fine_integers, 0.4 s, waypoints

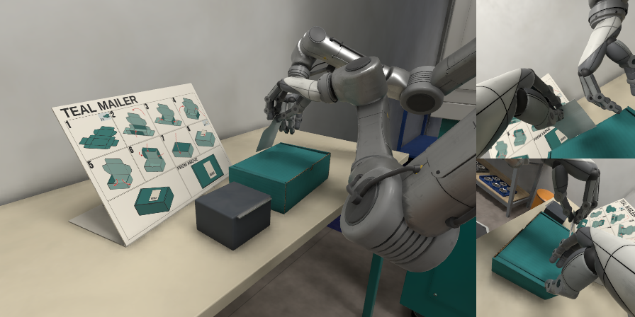R 633 -214 141, -7 1 -100, 4 100 0, 32, tips 15 27 134, 25 75 136, 7 74 136, -11 75 131. L 621 -95 197, 57 -2 -82, -82 4 -57, 0, tips 18 -46 133, 24 -58 135, 6 -59 135, -12 -57 130. Base. Camera 252 580 372, 56 -75 -36, -81 -59 -1
63272,-21439,14055,-615,-30738,-59,3156,1466,2674,13397,2512,7469,13568,658,7432,13565,-1111,7517,13134,62058,-9497,19668,-18346,19159,-6025,0,1790,-4616,13322,2415,-5801,13504,648,-5910,13469,-1158,-5739,13018,0,0,0

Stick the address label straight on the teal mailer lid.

63274,-20583,13496,-620,-30737,-68,3148,1470,2653,13399,2529,7466,13483,655,7424,13568,-1114,7510,13138,61300,-8968,17361,-18340,19173,-6030,0,1390,-5517,12922,2313,-5150,13260,619,-5592,13355,-1158,-5725,13011,6,0,0
